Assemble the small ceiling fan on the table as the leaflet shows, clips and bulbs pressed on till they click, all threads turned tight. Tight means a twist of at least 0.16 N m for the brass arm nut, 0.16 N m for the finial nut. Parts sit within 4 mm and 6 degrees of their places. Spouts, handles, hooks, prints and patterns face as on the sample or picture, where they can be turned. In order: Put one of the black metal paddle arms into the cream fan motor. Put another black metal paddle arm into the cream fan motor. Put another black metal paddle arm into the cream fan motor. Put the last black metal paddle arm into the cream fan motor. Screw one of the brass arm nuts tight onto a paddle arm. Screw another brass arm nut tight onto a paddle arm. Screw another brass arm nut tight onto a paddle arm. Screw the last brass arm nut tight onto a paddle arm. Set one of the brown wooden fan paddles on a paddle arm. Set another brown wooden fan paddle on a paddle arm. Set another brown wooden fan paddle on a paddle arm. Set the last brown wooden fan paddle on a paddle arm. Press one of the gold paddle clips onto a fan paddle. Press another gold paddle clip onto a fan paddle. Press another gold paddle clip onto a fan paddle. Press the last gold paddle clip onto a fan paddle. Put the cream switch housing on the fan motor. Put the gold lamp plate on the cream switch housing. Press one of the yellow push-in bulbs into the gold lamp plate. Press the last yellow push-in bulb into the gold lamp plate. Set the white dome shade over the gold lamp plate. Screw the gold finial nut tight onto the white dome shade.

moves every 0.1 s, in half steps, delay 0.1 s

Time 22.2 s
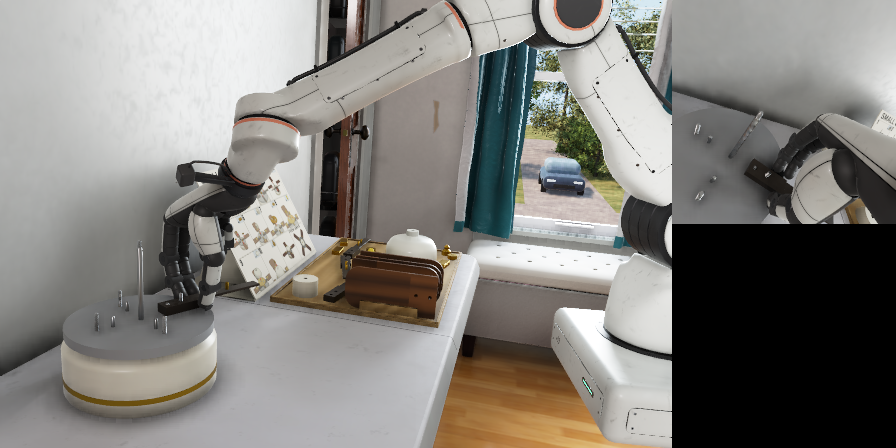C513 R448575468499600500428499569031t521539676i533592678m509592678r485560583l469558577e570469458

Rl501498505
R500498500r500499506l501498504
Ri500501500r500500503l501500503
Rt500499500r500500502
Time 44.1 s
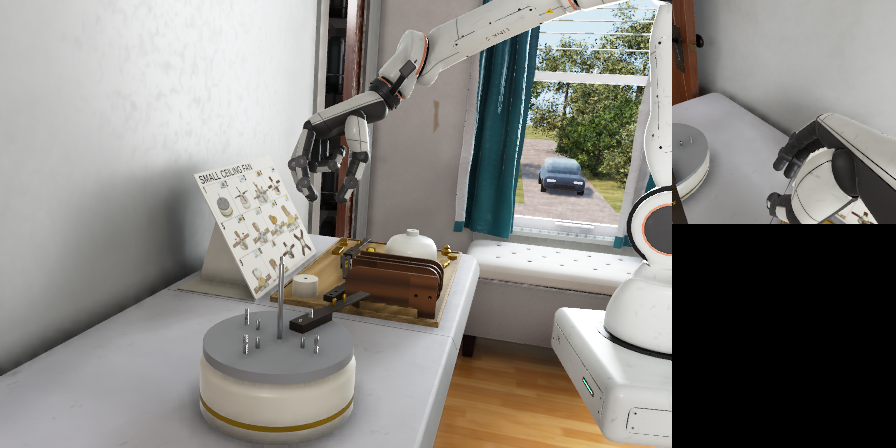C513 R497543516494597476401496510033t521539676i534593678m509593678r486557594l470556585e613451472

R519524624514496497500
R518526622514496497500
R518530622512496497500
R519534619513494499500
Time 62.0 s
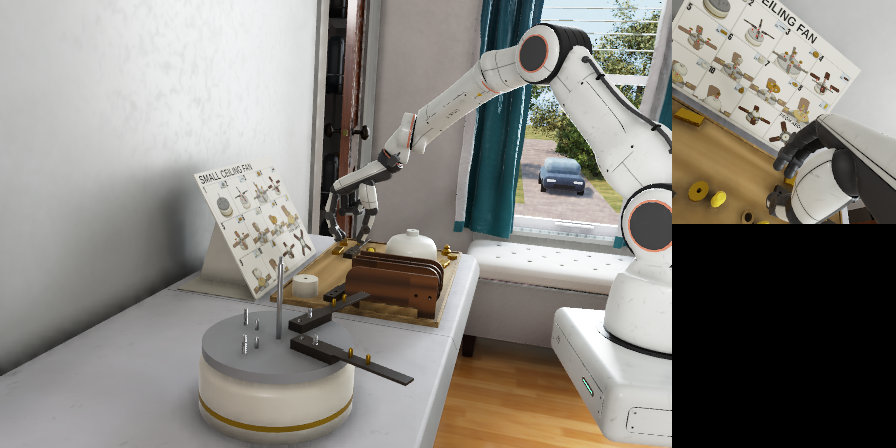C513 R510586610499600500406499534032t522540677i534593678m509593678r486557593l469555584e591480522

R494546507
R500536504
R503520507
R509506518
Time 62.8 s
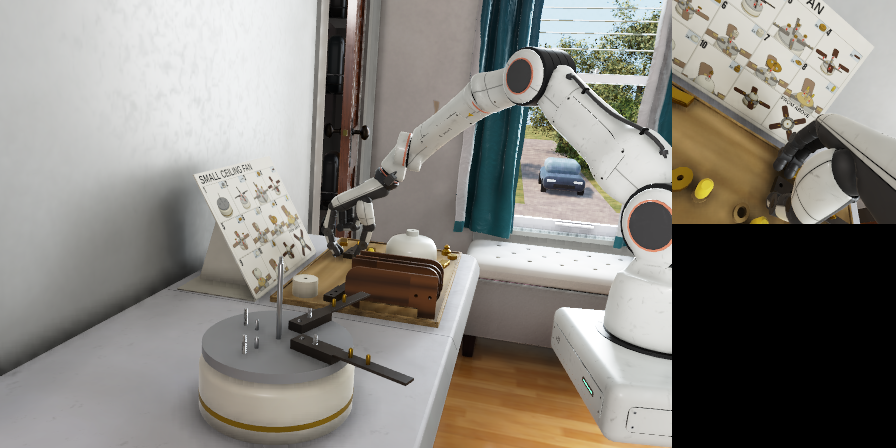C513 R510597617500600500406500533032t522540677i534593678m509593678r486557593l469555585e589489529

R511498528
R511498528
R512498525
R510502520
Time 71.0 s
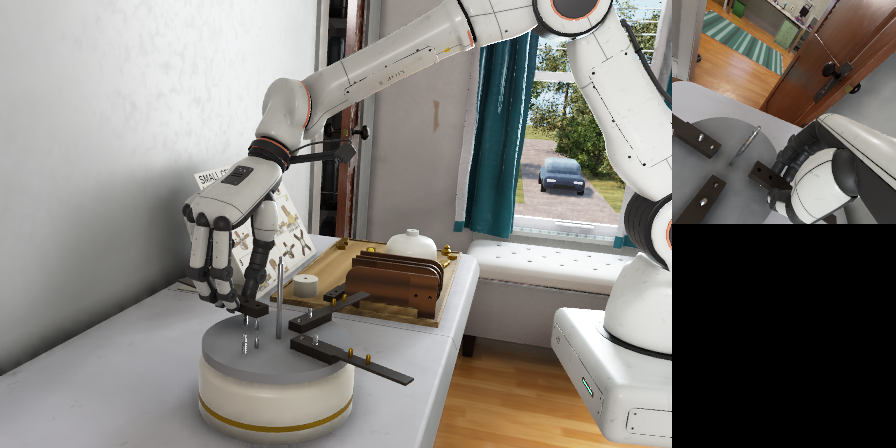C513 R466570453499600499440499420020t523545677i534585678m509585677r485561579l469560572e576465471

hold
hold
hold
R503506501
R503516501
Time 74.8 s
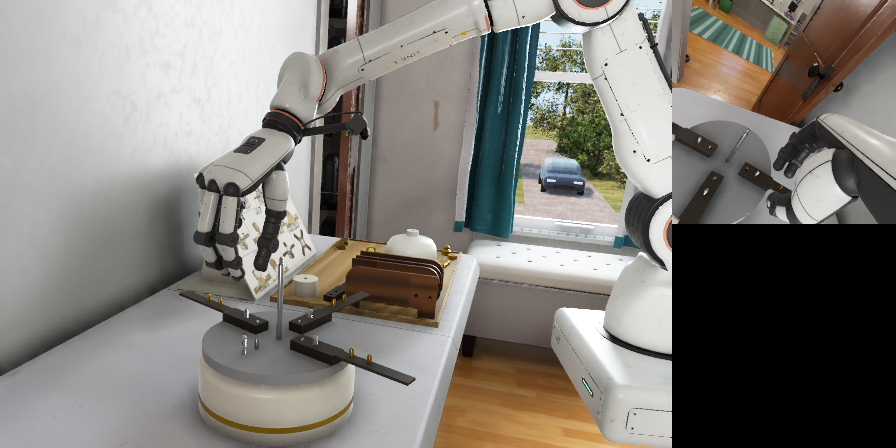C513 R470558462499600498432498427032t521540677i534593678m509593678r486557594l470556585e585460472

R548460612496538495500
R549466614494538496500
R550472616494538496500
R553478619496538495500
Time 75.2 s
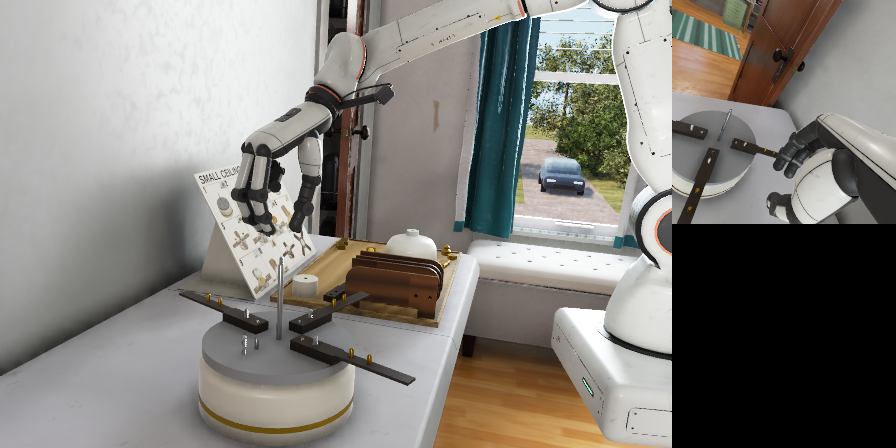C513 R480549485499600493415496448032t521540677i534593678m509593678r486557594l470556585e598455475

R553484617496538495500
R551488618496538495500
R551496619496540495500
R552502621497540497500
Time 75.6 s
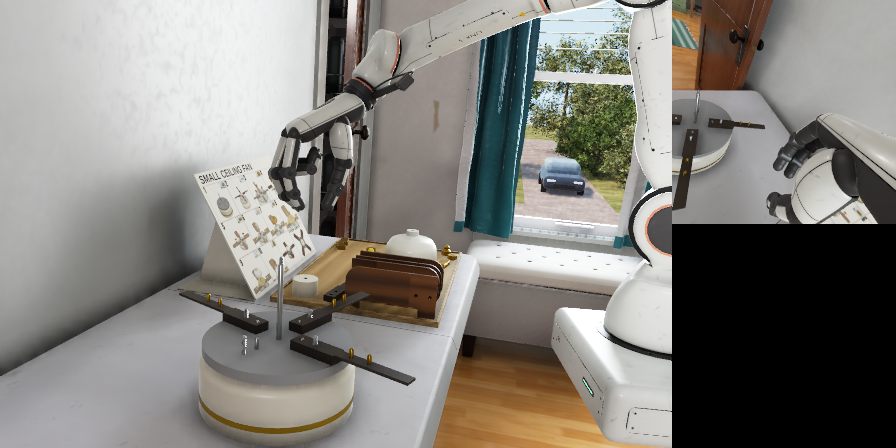C513 R491545510499599488403496474032t521540677i534593678m509593678r486557594l470556585e605453477

R553510619497540497500
R553518619497540497500
R551530613497538497500
R550542609497538497500
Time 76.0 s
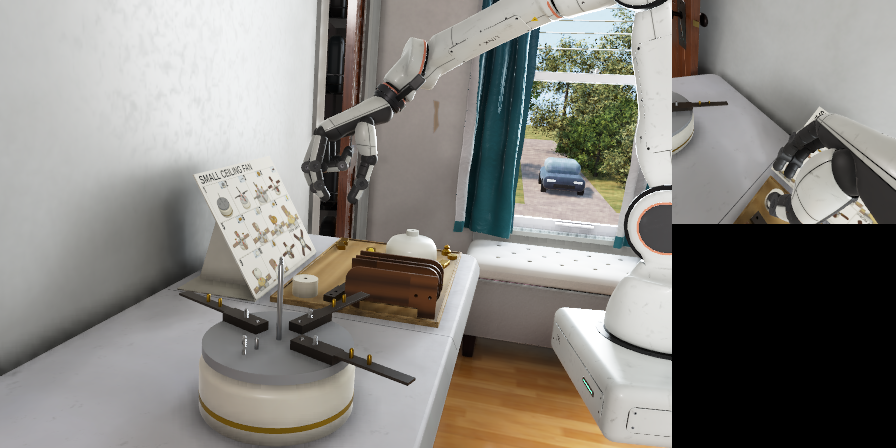C513 R503547536496599484400497505032t521540677i534593678m509593678r486557594l470556585e608453480

R546558606497536497500
R542572595497532497500
R536590580499528498500
R529602564500522500500
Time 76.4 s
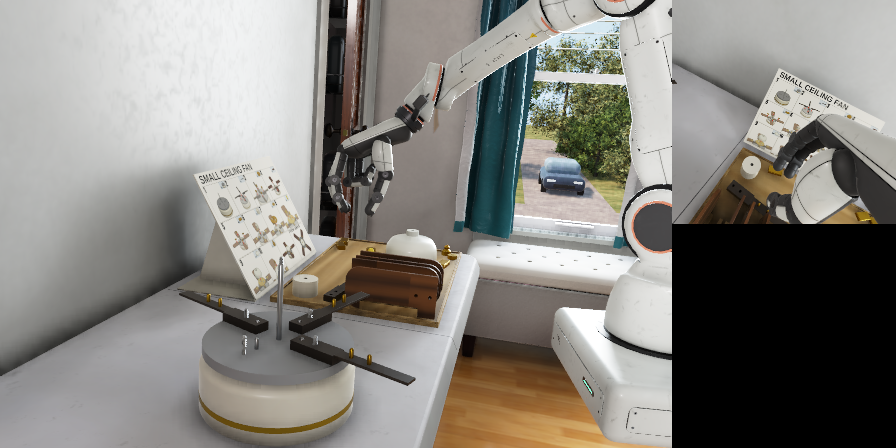C513 R513558558493598481405499531032t521540677i534593678m509593678r486557594l470556585e606455489

R520600539502516499500
R511588522
R505562507504504499500
R503540501502502499500
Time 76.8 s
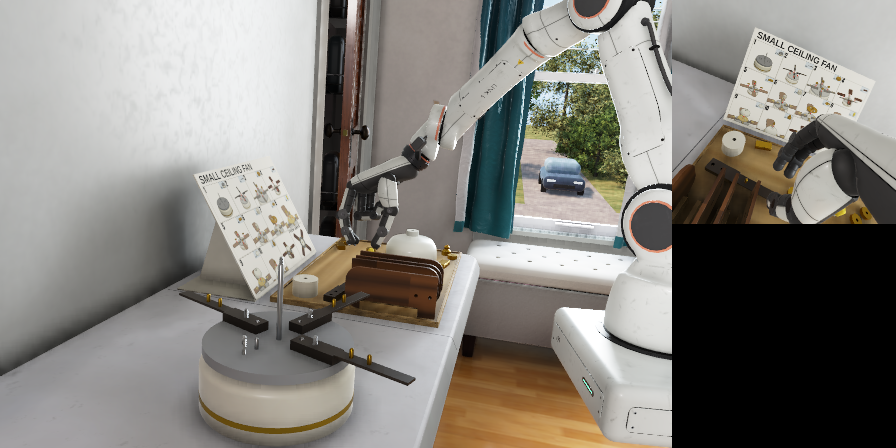C513 R517579568491598481409500542032t521540677i534593678m509593678r486557594l470556585e602460499

R502518499
hold
hold
hold
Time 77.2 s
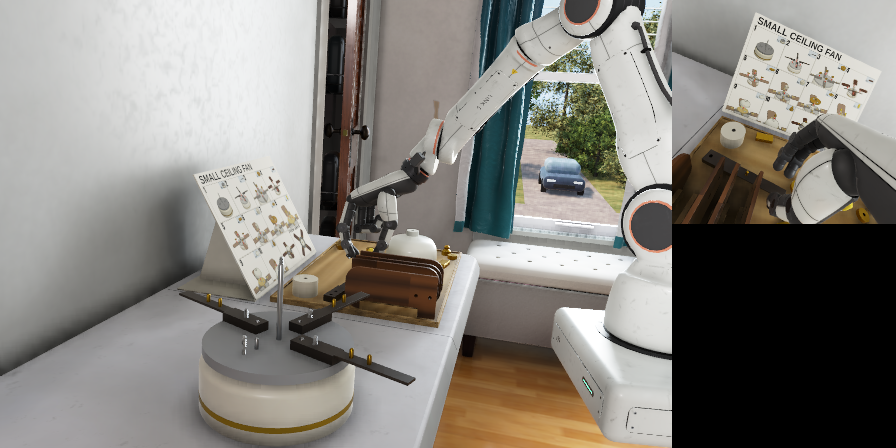C513 R517584568491598481409500542032t521540677i534593678m509593678r486557594l470556585e601462501

hold
hold
R500498496
hold
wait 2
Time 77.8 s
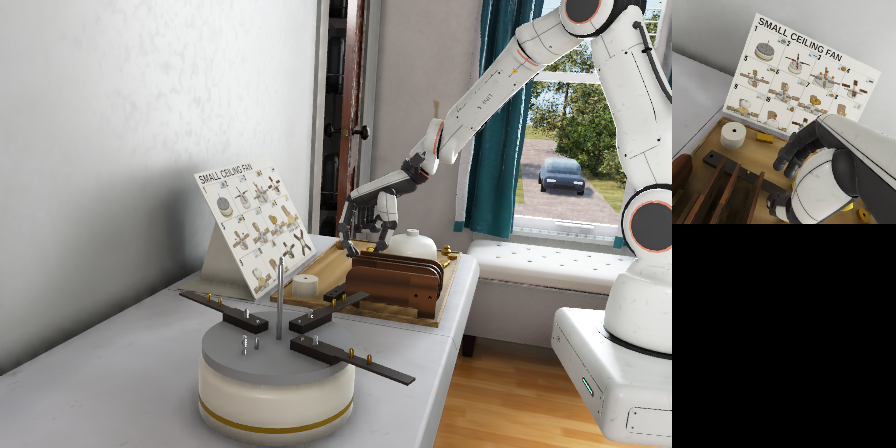C513 R517584568491598481409500542032t521540677i534593678m509593678r486557594l470556585e601461501

R493516503t500503500m500499500
R484536508t501513497i499495499m500494498r500501497l501500497
R488550507t501503500i499499500m500499500r500501500l501500500
R494550502t501512497i499493499m500494498r500501498l500500498
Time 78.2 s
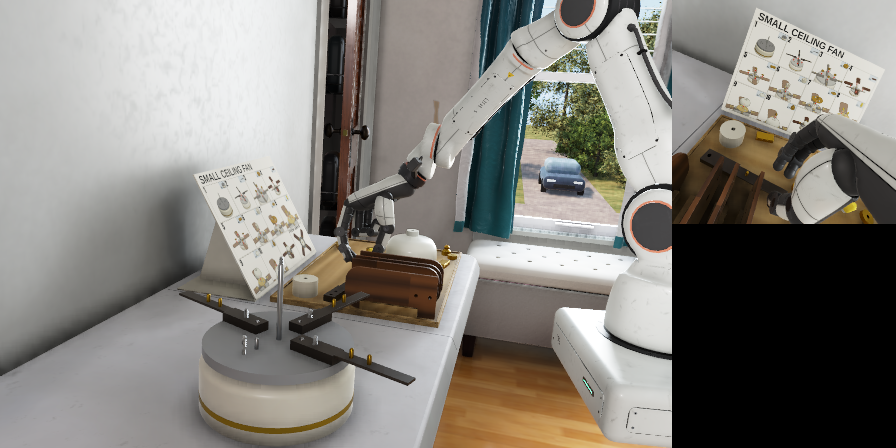C513 R515588569491598481409500542027t521544676i534592678m509592677r486557593l470556584e598463503

R497538499t500494502i500501501m500501501r500500502l500500501
R499524498
R501512497t499492502
hold
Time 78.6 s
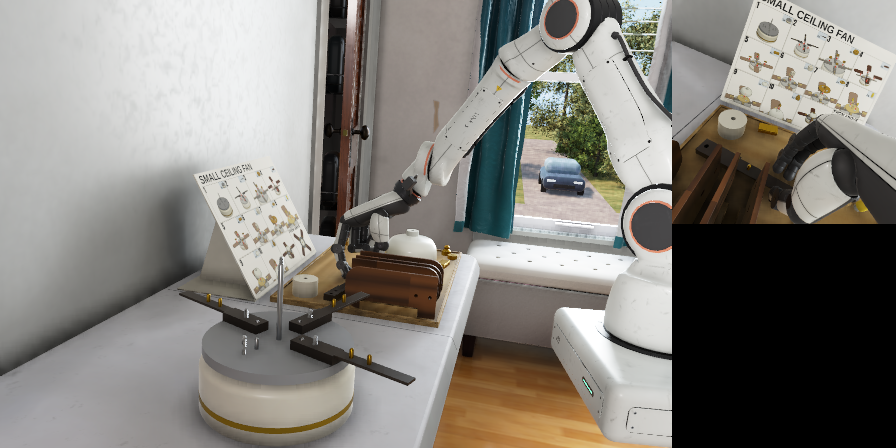C513 R514597569491598481409500542023t522545676i533590678m509589677r486557593l470556584e595467508

hold
Rt500507500i500495500m500497501
hold
Ri500494500
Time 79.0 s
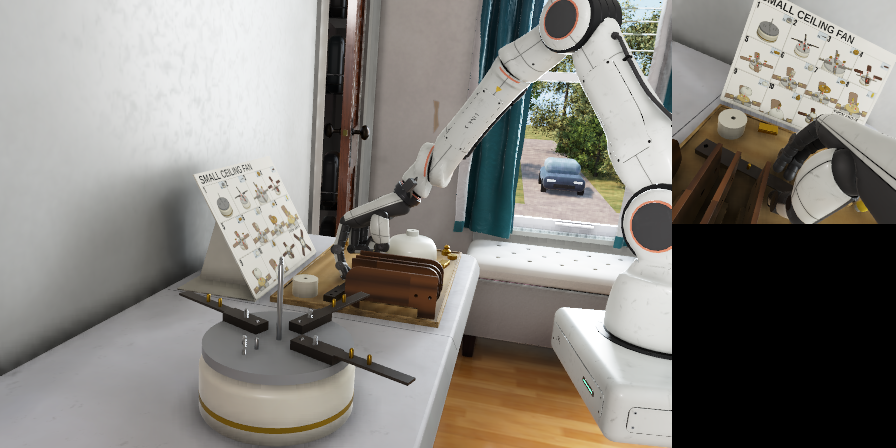C513 R514597569491598482409499542025t521543677i533590678m509589677r486557594l470556584e595467508

Rt500504500i500495500m500496501
Rt500501500
Ri500499499m500495500
Rt500507498i500497499m499498499r500500499
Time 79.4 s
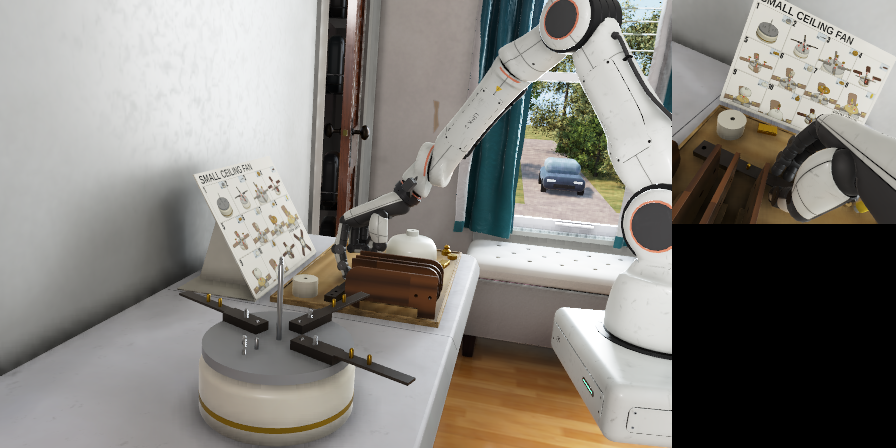C513 R514596570491598482409499542016t521548677i534584679m509587679r486557594l470556584e595467508

R505506496t501513496i499495498m499496497r500500496l501500496
Rt501516495i499493498m499494497
Ri499492498m500492497r500500496l501501496
Rr500500496l501501496
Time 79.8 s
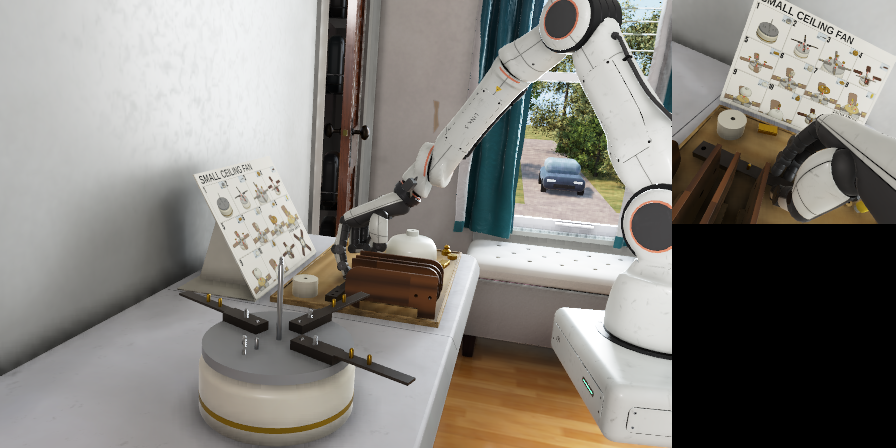C513 R514597570491598482409499542013t521551676i534584678m509587678r486557590l470556581e595467508

Rt501508497i499495498m500495498r500500496
R501500497t500498501i500502500m499500500r500501496l500501497
R497496499499496498500t500497501
R486494503500486500500m500500501r500502499
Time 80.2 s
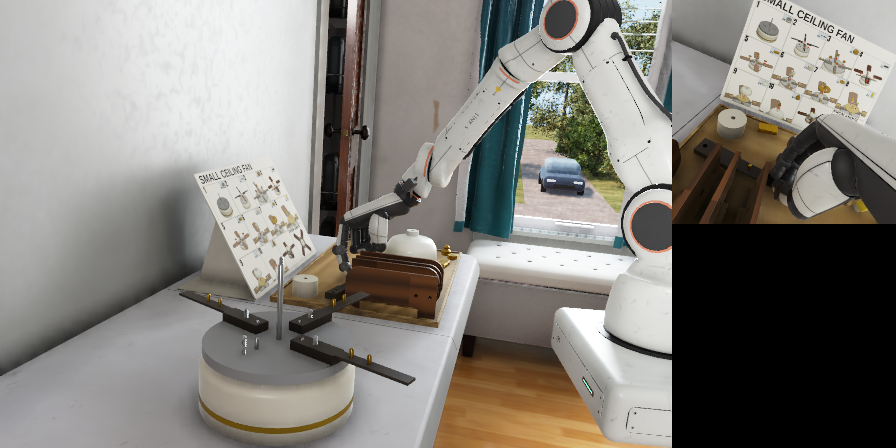C513 R514597570491598482409500542001t522559674i533578676m509583676r486558585l470557577e595467508

R469496510500474500500l500500501
R460498514500468500500t500501500i500499500m500499500
R458498514500466500500t500503499l501500500
R462496517500466500500t499494502i501503502m500499501r499499503l500499503
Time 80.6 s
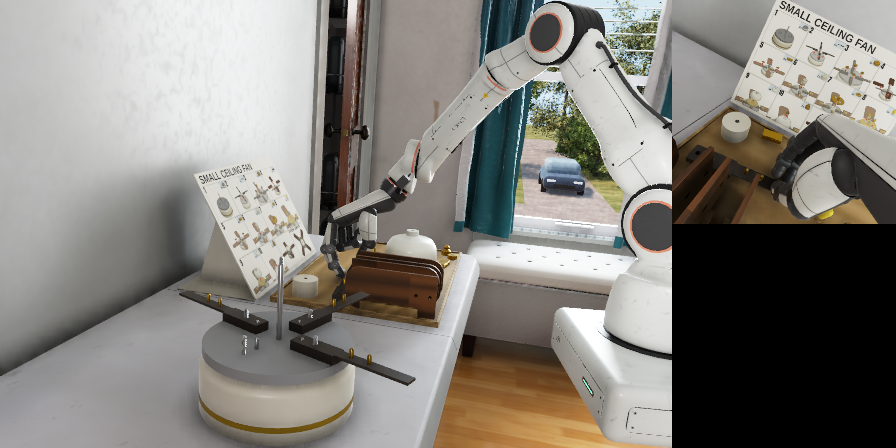C513 R508597572496598480403500523003t522557675i533579677m509583677r486559585l469558577e592472512

R466496524499470503500
R473498530499478503500
R480498536501484502500i500501500r500500503l501500502
R488498539501490502500l501500502
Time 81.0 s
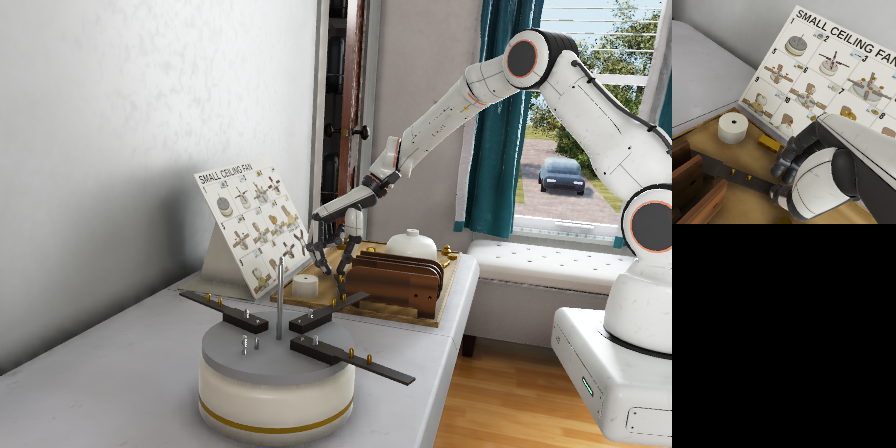C513 R501596578500598480400501502010t521551677i534582679m509583678r485558588l469557580e586482520

R497498529r500500503l501500502
R501498513r500500503l500500502
Rl500500502
Rr500499502l501499502
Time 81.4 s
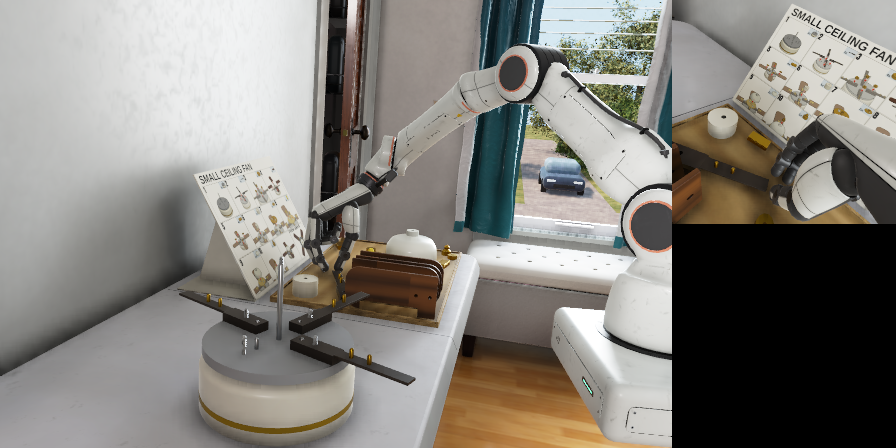C513 R500596583500598480400500499010t521551677i534582678m509582678r486558592l469556583e584488525

R503492497t500495500i500504500m500505500
R503480492502498499500t500491500i500508500m500508500
R505468479507496502500m500508500
R510466460515492500500
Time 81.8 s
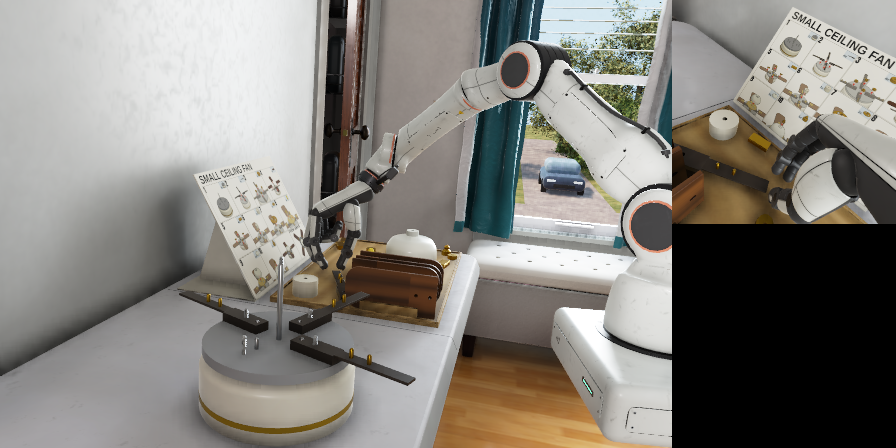C513 R500594582500598481400500499022t521545677i534588678m509588678r486557593l470555584e584487524

R515472447520488501500
R516480442520488501500
R514490447518488502500
R511498461513492501500
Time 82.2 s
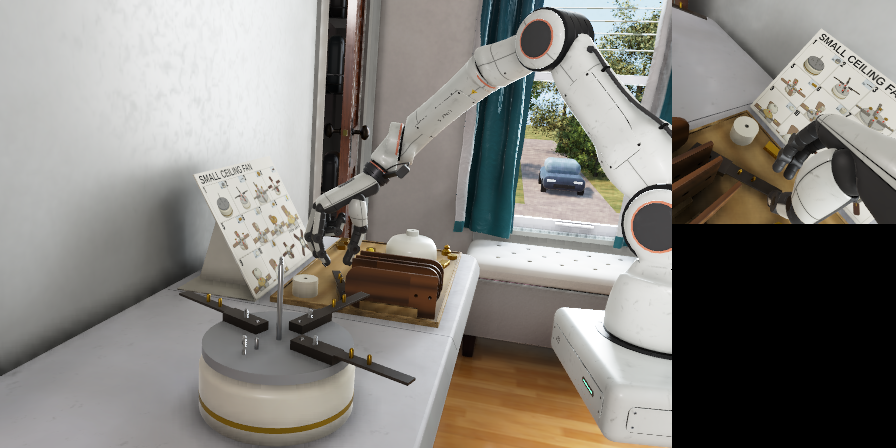C513 R503589572500600495400500491027t521542677i534590678m509591678r486557593l470555584e588474513

R508502477508496499500
R505500490502498499500
hold
hold
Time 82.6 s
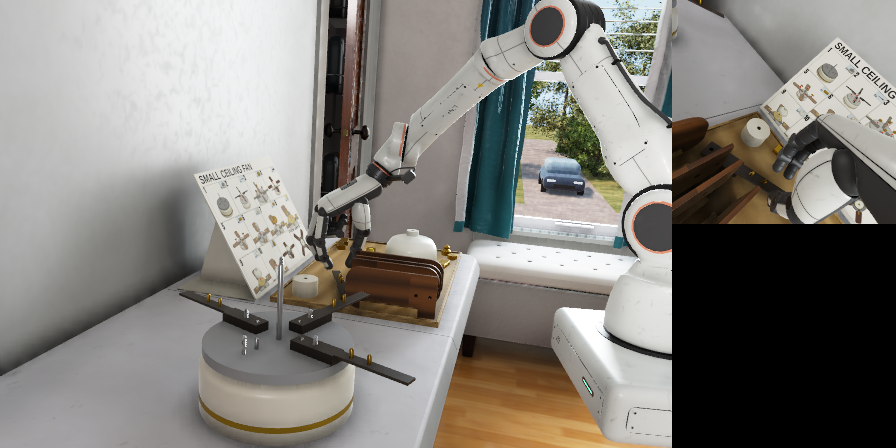C513 R504590568500600501401500488027t521542677i534590678m509591678r486557593l470555584e590470508

R500510500
R500522500
R502530499
R502526499
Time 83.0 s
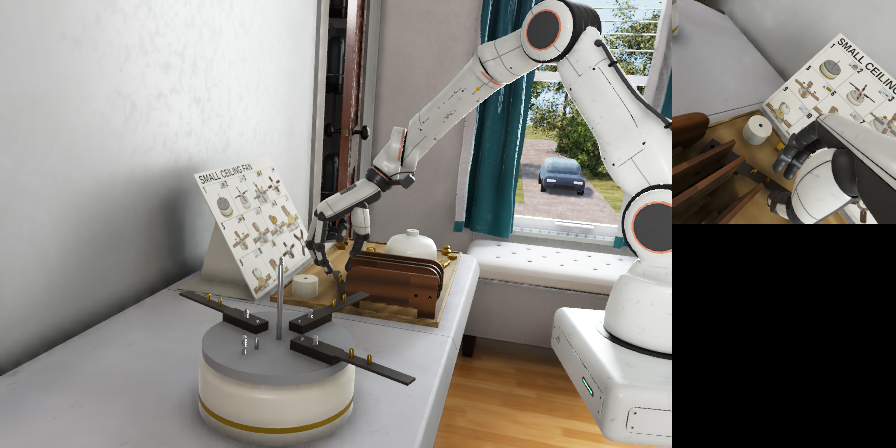C513 R504593568500600500401500487027t521542677i534590678m509591678r486557593l470555584e589471510

R502522499500500500500
R502516499
hold
R501502497
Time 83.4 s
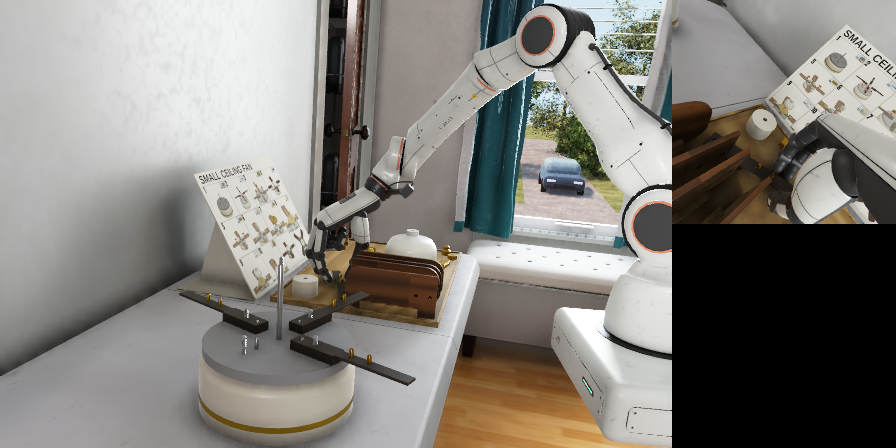C513 R504597568500600500401500487027t521542677i534590678m509591678r486557593l470555584e588473512

hold
Ri500501500
Rt500504500i500497500m500497500
Rt500506500i500495500m500495500
R502504499m500495500
Rt500507500i500494500m500495500
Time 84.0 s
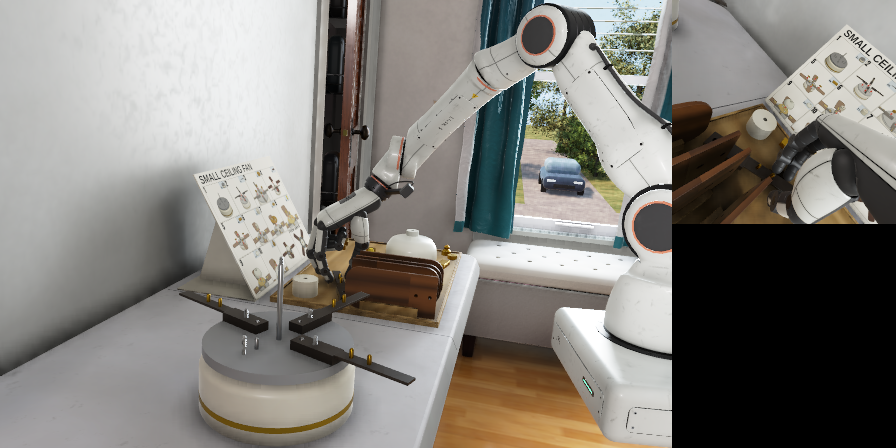C513 R504597568501600500401501487023t521543677i534587678m509588678r486557593l470555584e587473511

Rt500508499m500495500
Rt500508498i499497499m500497499l500500499
Rt501515496i499495498m500495498r500500496l500501497
Rt501519494i499493497m500494497l501501496
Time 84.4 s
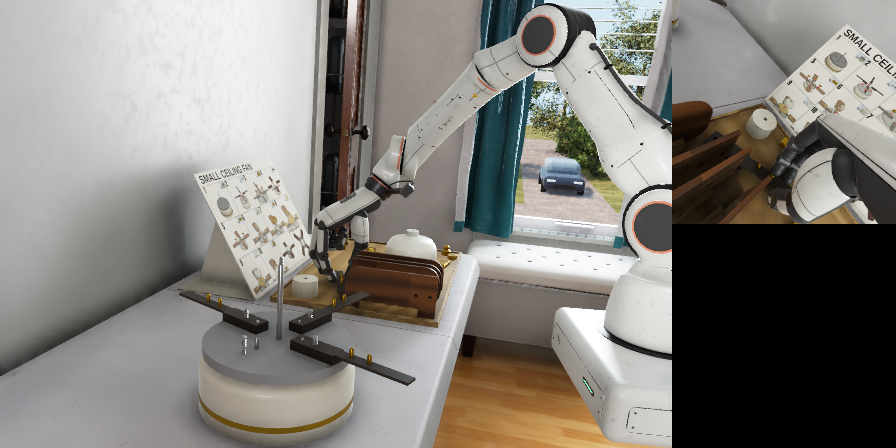C513 R504597568501600500401501488017t521545678i533583678m509583678r486557593l470555584e588473511

Rm500495498r500500496
Rt501518495i499493498r500500496l501501496
Rm499495498r500501496
R497500503r500501496l501501497
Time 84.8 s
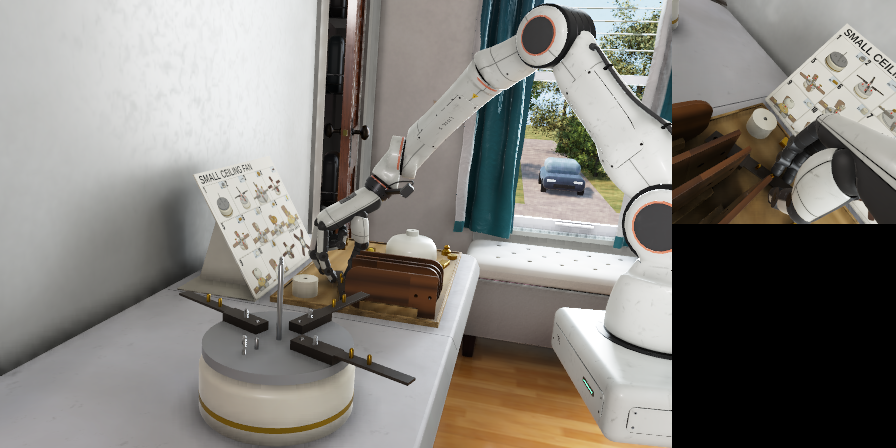C513 R504597569501600500401501488014t521547677i534582678m509582677r486557588l470557579e587473512

R495498510r500501496l500501497
R494498524501502502500
R494498533501504502500m500494497r500501496l500501497
R494498535500504500500
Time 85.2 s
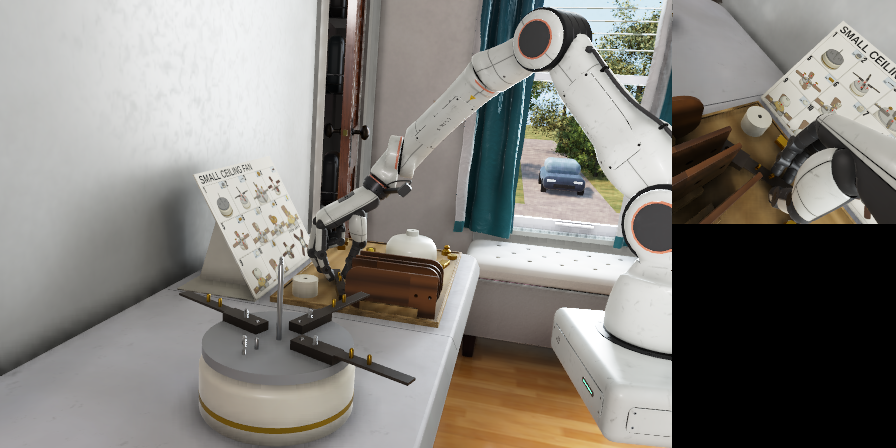C513 R503597572501600500401501488014t521548677i534583678m508583678r486558583l469558576e587475513

R494498535500504500500m500493497r500501497l500501497
R495498536501504502500
R495498536501504502500r499502498
R494498535
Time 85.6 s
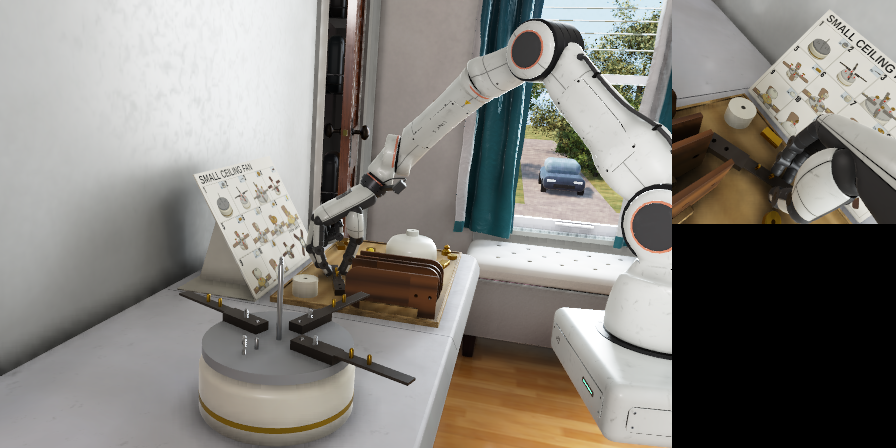C513 R501597580500600499400500491014t521548677i534583678m509583677r486559580l469559572e586479517

R492498535503504501500
R495498530
R497498525
R499498513500502500500
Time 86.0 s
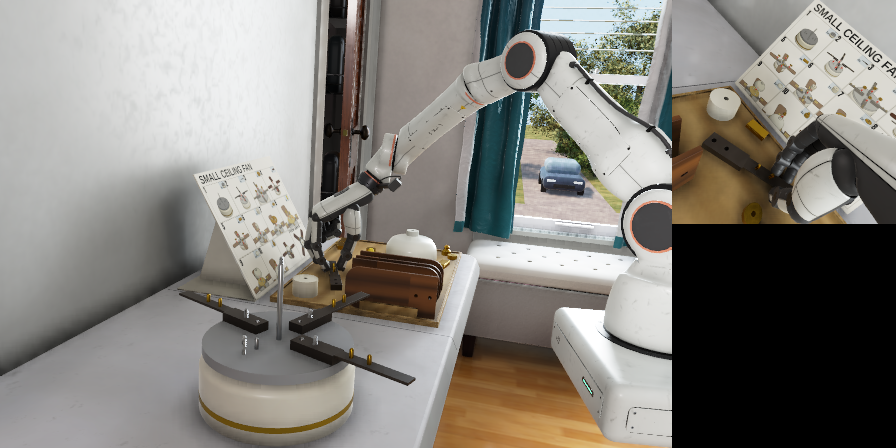C513 R500597587500600500400500493014t521548677i534583678m509583677r486560579l469559572e585483521

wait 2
R501498497
Rt501512497i499494498m500495498
Rt500504499i500498499m500498499
Rt500499500i500501500m500501500
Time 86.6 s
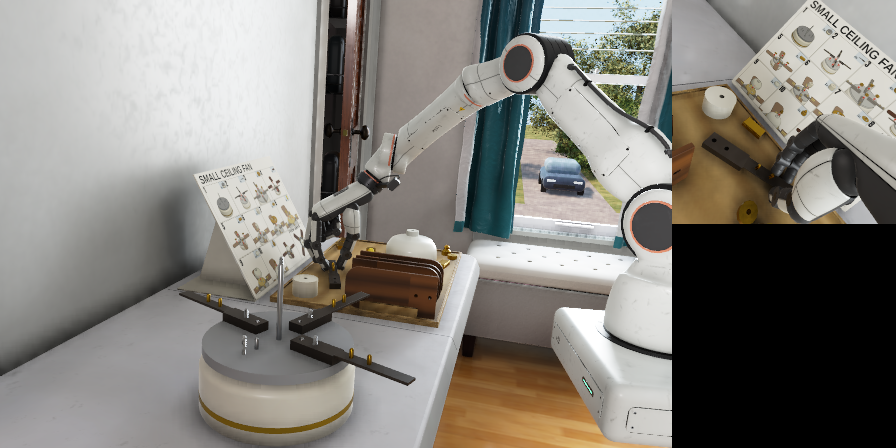C513 R500597589501600500400501494014t521548677i534583678m509583678r486560579l469559572e584484522

Rt500499500i500501500m500501500
Rt500498500i500502500m500502500
Rt500497500i500502500m500502500
Rt500494500i500506500m500506500r500499502l500499502
Rt500491500i500508500m500508500r501496504
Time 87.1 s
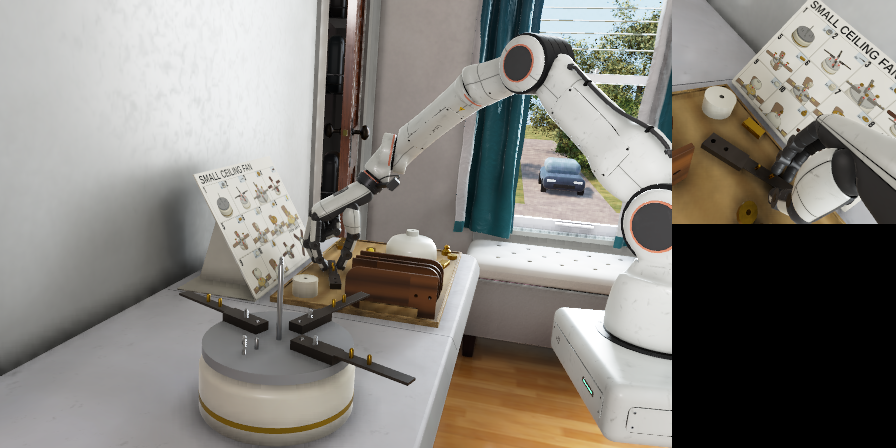C513 R500597589501600500400500494018t521546677i534585678m509586678r486560579l469559572e584484522

Rt500491500r500498509l501497507
Rr500499506l501499504
R501496497i499501500r500500504l501498508
R501484497t501498500r500500503l501499506
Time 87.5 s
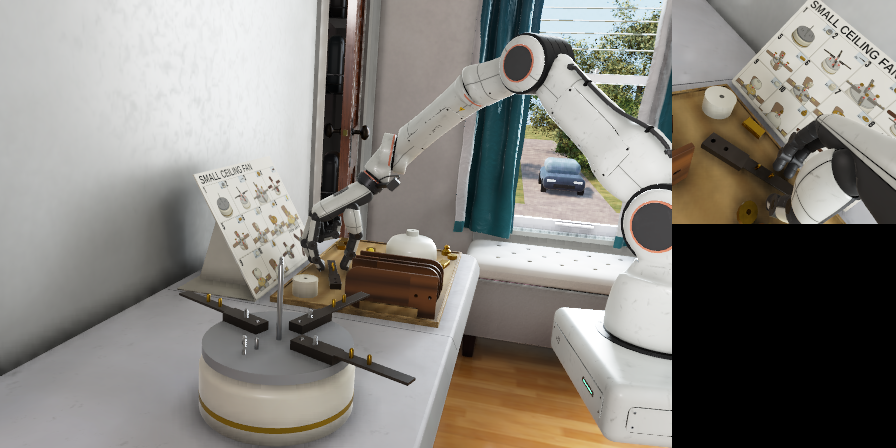C513 R500597589501600500400501494035t521537677i534593678m509593678r486557587l469557578e584484522

R501468497t501502500
R503448492t500503500r500500503
R505438481t500504500r500500503l500500501
R511442453r500500503
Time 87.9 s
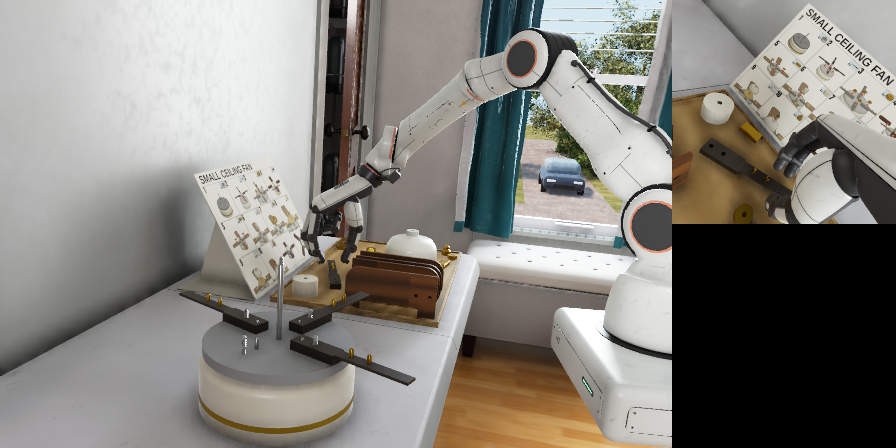C513 R500591588500600500400500494035t522537677i533593678m509594678r486557590l470556584e586481520

R517458429t500501500
R519478422
R517496433r500500501
R512510454
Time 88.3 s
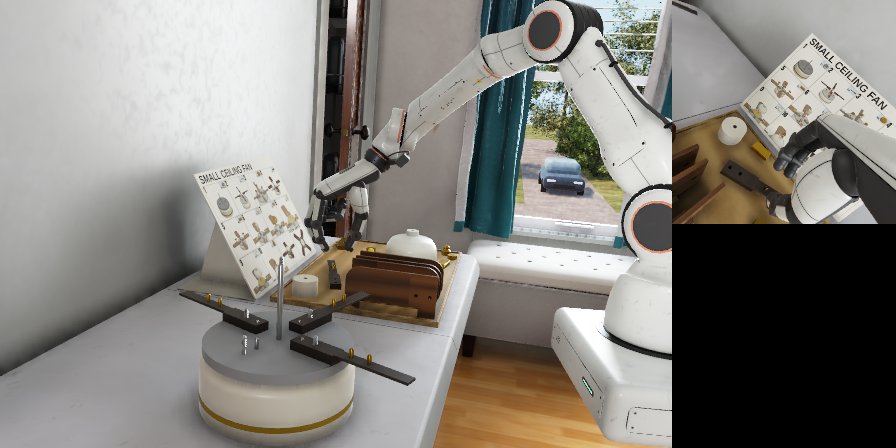C513 R503582575500600500400500495033t522540677i533593678m509594678r486557593l469556584e591470509

R507514474
hold
hold
R502498499
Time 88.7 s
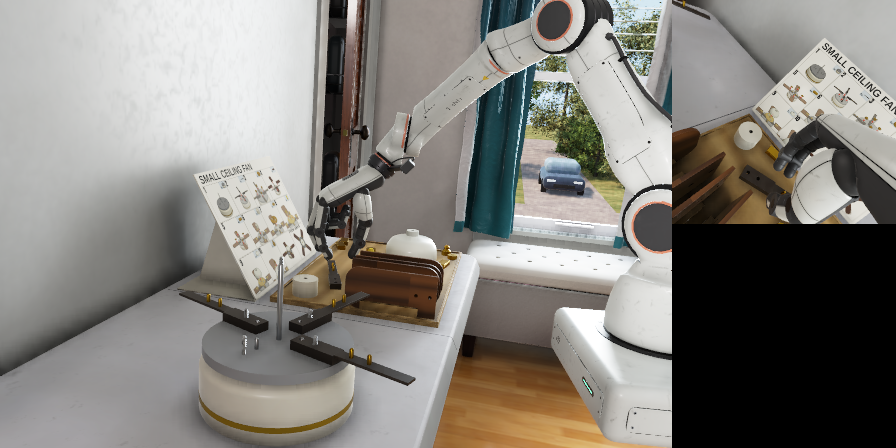C513 R504585569500600500400500494033t522540677i533593678m509594678r486557594l469556584e592468506

hold
R499502498
R492516497500498500500
R486532497
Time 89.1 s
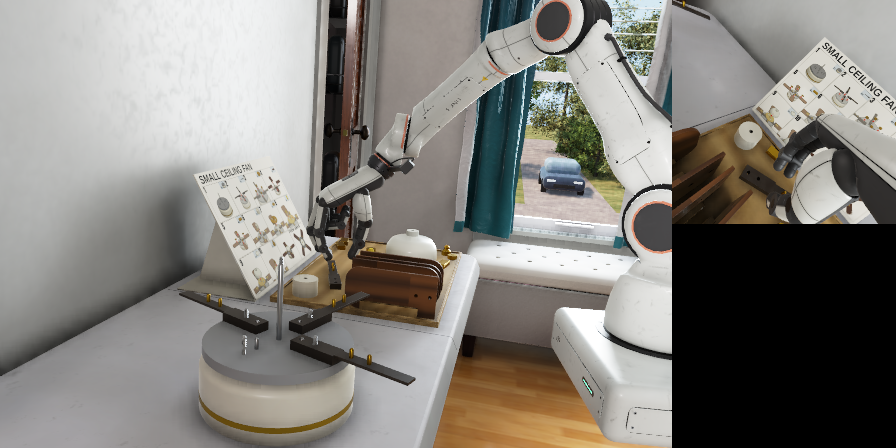C513 R504585569500600500400500494033t522540677i533593678m509594678r486557594l469556584e591468507

R486546497
R493550498503500501500
R499540498
R501524497
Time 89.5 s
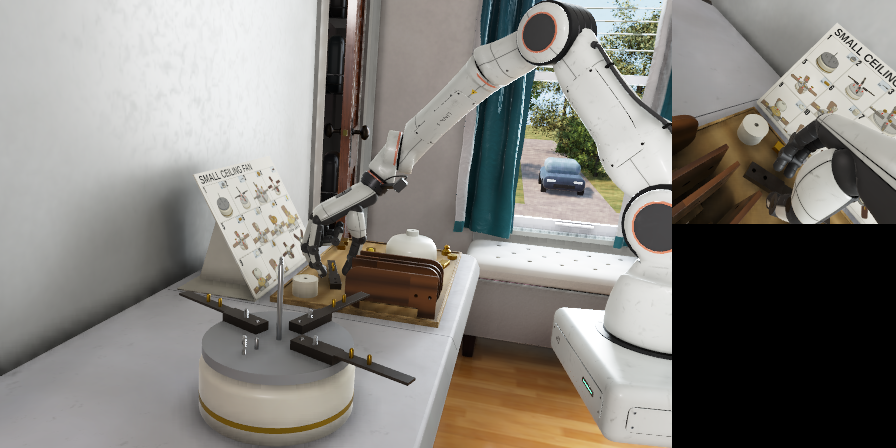C513 R501595569501600500400501493033t522540677i533593678m509594678r486557594l469556584e587472510

R501510497
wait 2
Rt500505500i500495500m500495500
hold
Rm500495500
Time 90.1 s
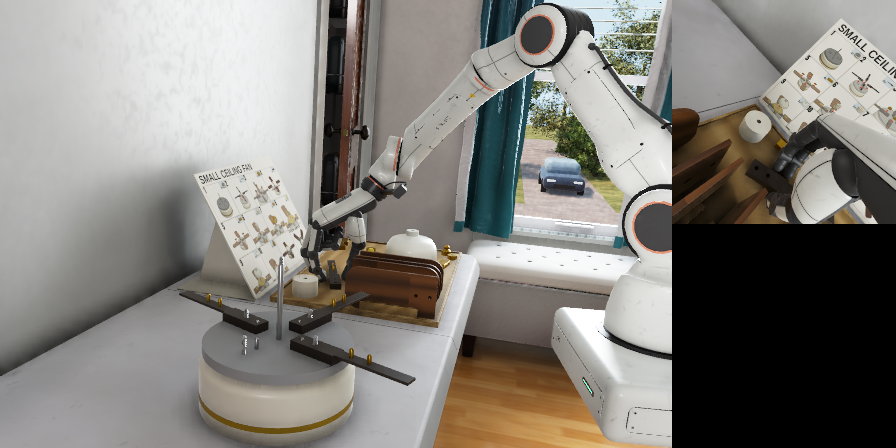C513 R501597569500600500400500493032t522540677i533593678m509593678r486557594l469556584e587473511

Rt500507500i500495500m500495500
hold
Rt500504499i501500500m500499500
Rt500508497i500499499m499499499r500500499l501500499
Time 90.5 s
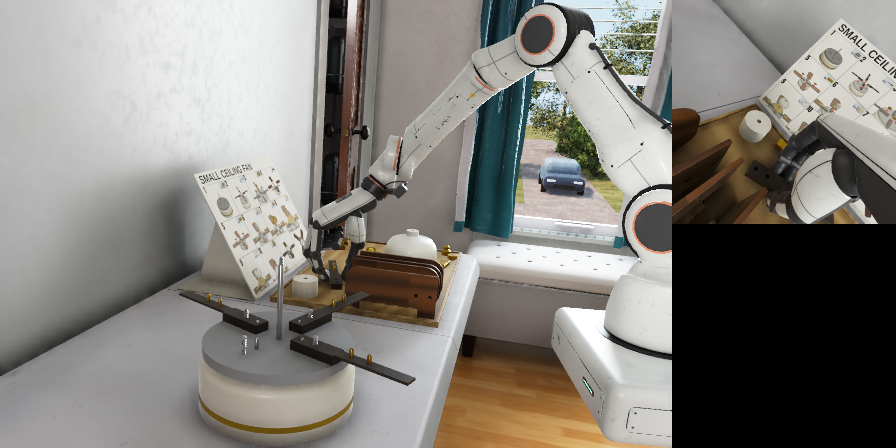C513 R502597569501600501400501494023t522542678i533586678m509586678r486557594l469556584e587473511

Rt501513496i499496498m499496498r500500496l501501496
Rt501518495i499494498m499494497
Rt501516496r500500496l501501496
Ri499494499m500495498r500500496l501501497
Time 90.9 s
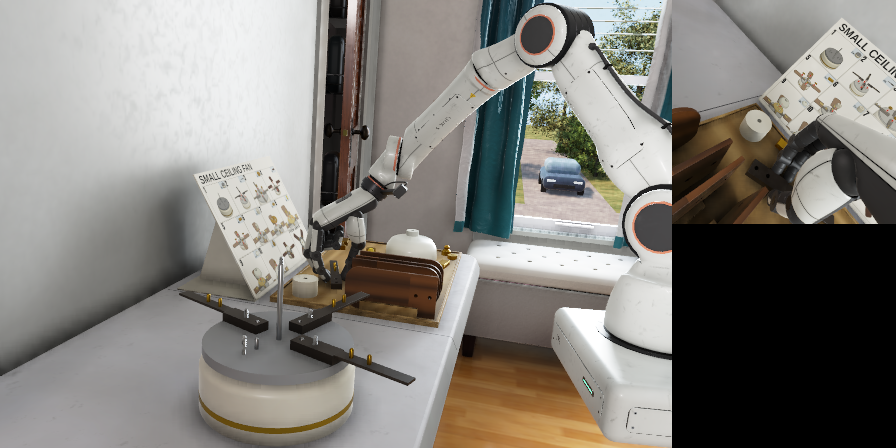C513 R502597569501600501400501493021t522543677i533585677m509585677r486557590l470556581e587473511

Rr500500496l501501497
R499496498t501516496m500495498r500501496l500501497
R499486498i499494498m500494498r500501496l500500497
R499468498r499501496l500501497
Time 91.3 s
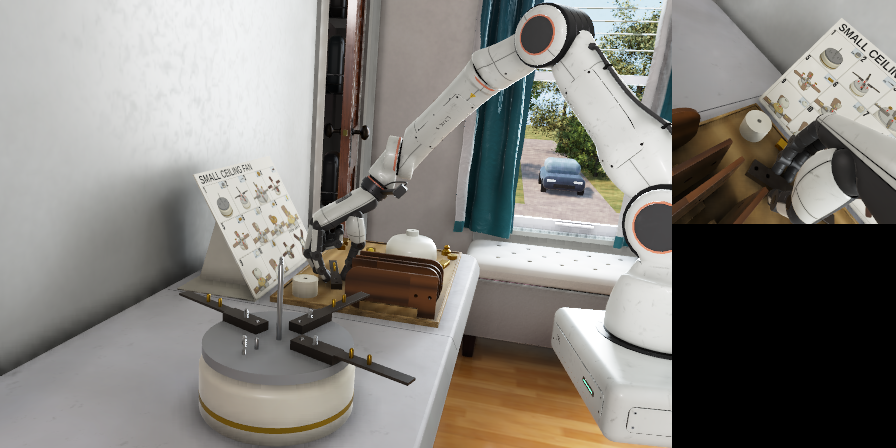C513 R501597569501600500400501493020t521544677i533585678m509585677r486557586l470558577e587473511

R502450499
R502446499r499501497l500501497
R502454499
R501472497
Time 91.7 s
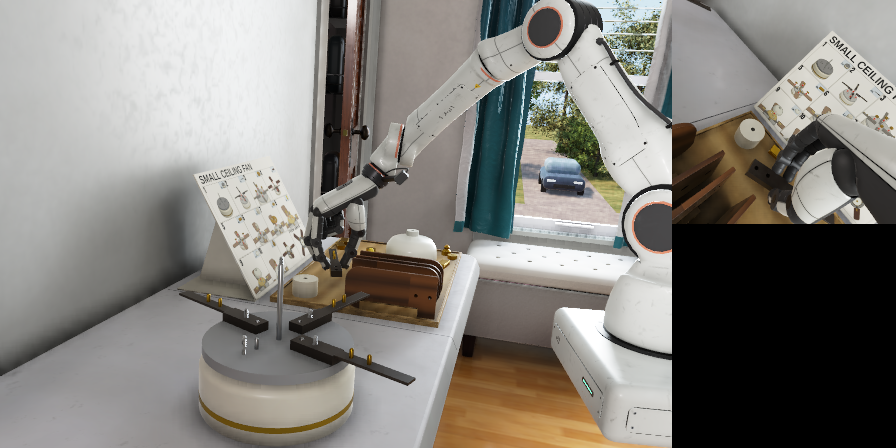C513 R501589569500600501400500493020t521545676i533586678m509586678r486558582l469559574e589470508

Rr500502499
R502496499
hold
Rr500502499
